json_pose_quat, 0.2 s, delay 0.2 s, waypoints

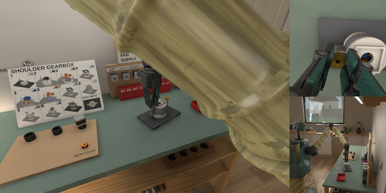R 207 -712 930, -1 0 -100, -98 -18 1, 21. Camera 365 -162 1263, -20 -86 -47, -97 24 -3
{"arm": {"position": [0.207, -0.712, 0.930], "rotation": [0.002, 0.769, -0.639, -0.003], "gripper": 0.021}}

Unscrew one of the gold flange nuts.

{"arm": {"rotation": [-0.004, 0.970, -0.242, 0.000], "gripper": 0.014}}
